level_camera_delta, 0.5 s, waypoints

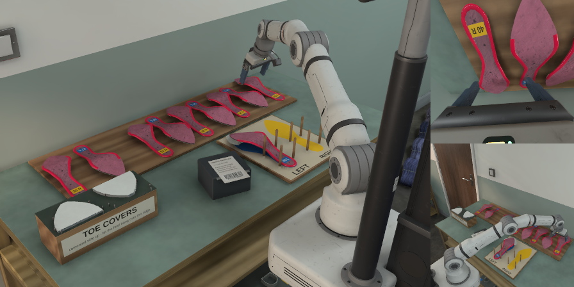R 151 751 1764, -20 93 32, -76 6 -64, 101. Base. Camera 833, 0 51 86, 100 -1 0

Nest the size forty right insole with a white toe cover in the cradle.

R501509542502501501500 B500500500
